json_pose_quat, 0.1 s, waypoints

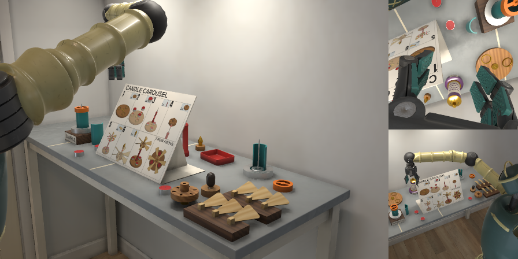R 847 199 1157, 0 0 -100, 81 59 0, 75. Camera -296 -883 1317, 82 52 -24, 53 -85 0
{"arm": {"position": [0.847, 0.199, 1.157], "rotation": [0.002, 0.454, 0.891, -0.002], "gripper": 0.075}}

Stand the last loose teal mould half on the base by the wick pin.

{"arm": {"position": [0.812, 0.281, 1.064], "rotation": [0.000, 0.763, 0.646, 0.002]}}
